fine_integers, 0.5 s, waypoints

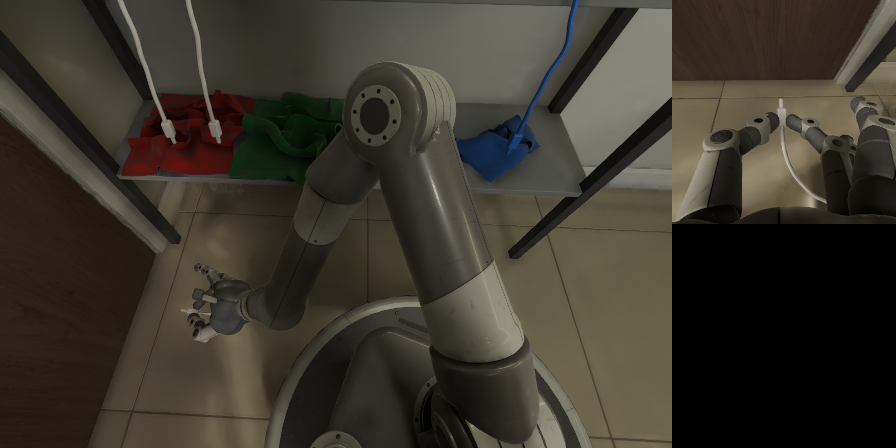R 75 557 205, -21 79 -58, 97 25 0, 7, tips 0 -18 175, 30 95 176, 0 12 178, -30 95 176. Base. Head 22 60. Camera 2 182 962, 47 19 -86, 37 -93 0
7516,55660,20452,-14017,-18134,-7175,699,0,-1825,17515,3034,9540,17616,0,1203,17769,-3034,9494,17609,0,0,0,3825,10436

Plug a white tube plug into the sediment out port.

7564,55628,32387,-14024,-18133,-7168,0,0,356,16535,3034,9529,17624,0,-2162,15873,-3034,9510,17598,-8,0,1,3818,10435
